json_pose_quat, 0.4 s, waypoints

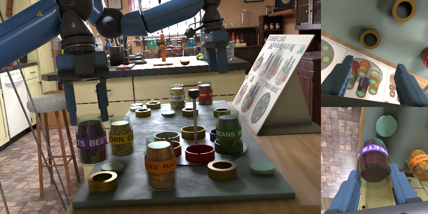R 339 -247 145, 8 -23 -97, 94 35 0, 48. L 651 248 170, 10 3 -99, -29 96 0, 69. Base. Camera 511 -881 290, -5 98 -20, 100 4 -7
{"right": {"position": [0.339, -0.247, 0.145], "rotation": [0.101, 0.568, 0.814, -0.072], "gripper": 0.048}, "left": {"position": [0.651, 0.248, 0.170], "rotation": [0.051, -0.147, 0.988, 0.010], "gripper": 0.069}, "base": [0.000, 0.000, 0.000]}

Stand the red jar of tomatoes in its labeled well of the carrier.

{"right": {"position": [0.339, -0.247, 0.146], "gripper": 0.040}, "left": {"position": [0.620, 0.411, 0.160], "rotation": [0.039, -0.177, 0.983, 0.009]}}
